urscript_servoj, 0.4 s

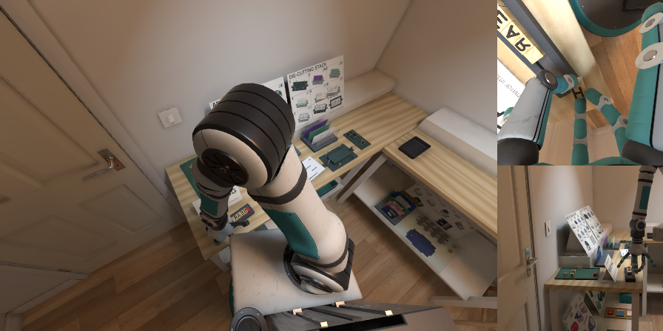R joints -56 26 143 2 11 -68, 231 258 892, 0 0 -100, -54 84 0, 20, tips 0 -18 147, 102 -33 138, 9 13 146, -11 16 147, -102 -33 138. Torso joints 768. Base. Camera 11 179 1703, 56 -8 -82, -13 -99 0
servoj([-0.9776, 0.4618, 2.4897, 0.0264, 0.1858, -1.1883])
rq_move(223)
set_thumb([0.000, -0.018, 0.147])
set_index([0.102, -0.033, 0.138])
set_middle([0.009, 0.013, 0.146])
set_ring([-0.011, 0.016, 0.147])
set_little([-0.102, -0.033, 0.138])
set_torso([0.768])
set_base([0.000, 0.000, 0.0000])

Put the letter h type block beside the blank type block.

servoj([-0.8706, 0.4573, 2.4636, 0.0125, 0.2190, -0.4997])
rq_move(247)
set_thumb([0.000, -0.015, 0.144])
set_index([0.100, -0.032, 0.138])
set_middle([0.008, 0.012, 0.145])
set_ring([-0.008, 0.010, 0.144])
set_little([-0.100, -0.033, 0.139])
